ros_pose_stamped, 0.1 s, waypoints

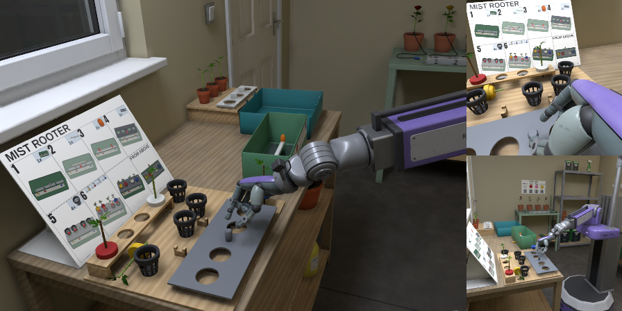R 657 309 81, 34 58 -75, 86 -50 0, 9, tips 15 27 122, 15 68 123, 6 36 87, -9 32 78, -19 32 70. Camera 338 1007 616, 37 -82 -44, -92 -39 -5
pose: {position: {x: 0.6574, y: 0.3093, z: 0.0808}, orientation: {x: -0.810, y: -0.466, z: -0.309, w: 0.177}}
gripper: {position: 0.0093}
thumb: {thumb_x: 0.0152, thumb_y: 0.0275, thumb_z: 0.1218}
index: {index_x: 0.0153, index_y: 0.0675, index_z: 0.1228}
middle: {middle_x: 0.0062, middle_y: 0.0360, middle_z: 0.0869}
ring: {ring_x: -0.0089, ring_y: 0.0316, ring_z: 0.0778}
little: {little_x: -0.0187, little_y: 0.0321, little_z: 0.0704}

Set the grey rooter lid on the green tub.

pose: {position: {x: 0.6620, y: 0.3182, z: 0.0629}, orientation: {x: -0.810, y: -0.467, z: -0.309, w: 0.175}}
thumb: {thumb_x: 0.0153, thumb_y: 0.0275, thumb_z: 0.1218}
index: {index_x: 0.0152, index_y: 0.0679, index_z: 0.1228}
ring: {ring_x: -0.0093, ring_y: 0.0316, ring_z: 0.0782}
little: {little_x: -0.0180, little_y: 0.0329, little_z: 0.0710}
